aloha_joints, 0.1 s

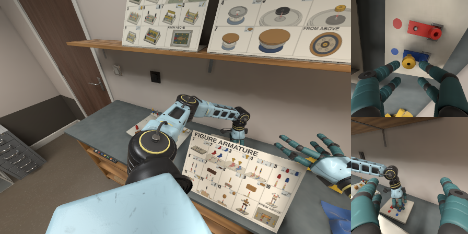R joints 67 9 -70 73 -62 20 -145, 566 206 337, 26 96 -8, 97 -26 0, 112, tips 19 -66 131, 19 66 131, -19 66 131, -19 -66 131. L joints 74 58 -91 67 -88 63 72, 566 409 79, 17 -10 -98, 44 90 -2, 34, tips 18 25 131, 19 -25 131, -19 -25 131, -19 25 131. Torso joints 801. Base. Head 72 38. Camera 81 85 653, 23 75 -62, 95 -30 0
[1.299, 1.005, -1.587, 1.170, -1.529, 1.104, 1.259, 0.30, 0.018, 0.025, 0.131, 0.019, -0.025, 0.131, -0.019, -0.025, 0.131, -0.019, 0.025, 0.131, 1.162, 0.160, -1.226, 1.282, -1.075, 0.354, -2.527, 1.00, 0.019, -0.066, 0.131, 0.019, 0.066, 0.131, -0.019, 0.066, 0.131, -0.019, -0.066, 0.131, 0.801, 0.000, 0.000, 0.000, 1.264, 0.668]

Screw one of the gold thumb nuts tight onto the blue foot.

[1.319, 1.021, -1.619, 1.248, -1.680, 1.090, 2.007, 0.30, 0.018, 0.025, 0.130, 0.019, -0.025, 0.131, -0.019, -0.024, 0.131, -0.019, 0.025, 0.131, 1.163, 0.160, -1.226, 1.282, -1.075, 0.354, -2.527, 1.00, 0.019, -0.066, 0.131, 0.019, 0.066, 0.131, -0.019, 0.066, 0.131, -0.019, -0.066, 0.131, 0.801, 0.000, 0.000, 0.000, 1.264, 0.669]
